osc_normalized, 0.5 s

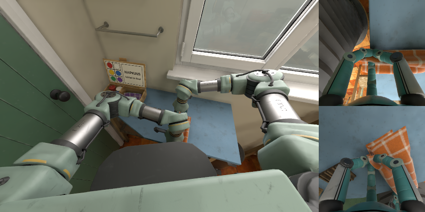R 477 -172 27, 0 1 -100, -99 -14 0, 1, tips 0 -8 145, 9 6 146, -7 2 144. L 299 -100 26, 0 0 -100, 99 14 0, 1, tips 0 8 145, 6 -1 145, -9 -6 146. Base. Head -6 52. Camera 102 -9 623, 61 -6 -79, -10 -100 0

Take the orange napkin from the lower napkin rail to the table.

[0.004, 0.004, -0.008, 0.000, 0.000, 0.000, 1.00, 0.000, 0.000, 0.000, 0.007, 0.003, 0.004, 0.000, 0.000, 0.000, 0.001, 0.005, -0.008, 0.000, 0.000, 0.000, 1.00, 0.000, 0.028, 0.017, 0.037, -0.021, 0.019, -0.036, -0.020, 0.018, 0.000, 0.000, 0.000, 0.000, 0.000]
